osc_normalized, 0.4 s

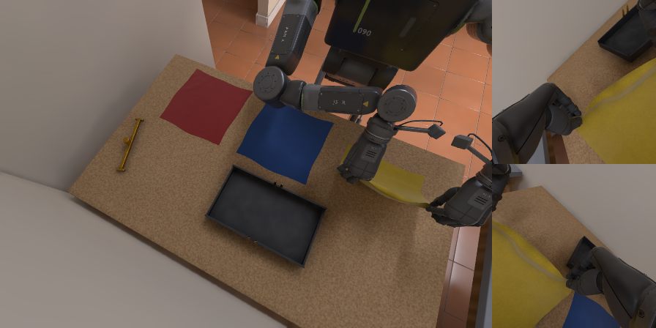R 422 100 142, -4 -1 -100, 100 7 -4, 0, tips 15 36 126, 22 48 125, 4 50 126, -12 47 122, -28 49 109. L 427 312 142, -3 1 -100, -99 10 3, 0, tips 15 -33 125, 20 -47 125, 4 -47 125, -12 -47 122, -28 -49 110. Base. Camera 730 -65 759, -31 -19 -93, -45 89 -3

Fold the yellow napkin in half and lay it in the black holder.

[0.003, 0.000, 0.019, 0.000, 0.000, 0.000, 1.00, 0.000, 0.000, 0.000, 0.000, 0.000, 0.000, 0.000, 0.000, 0.000, 0.000, 0.000, 0.000, 0.000, 0.000, 0.000, -0.001, -0.001, 0.017, -0.003, -0.002, -0.007, 1.00, 0.000, 0.000, 0.000, 0.000, 0.000, 0.000, 0.000, 0.000, 0.000, 0.000, 0.000, 0.000, 0.000, 0.000, 0.000, 0.000, 0.000, 0.000]
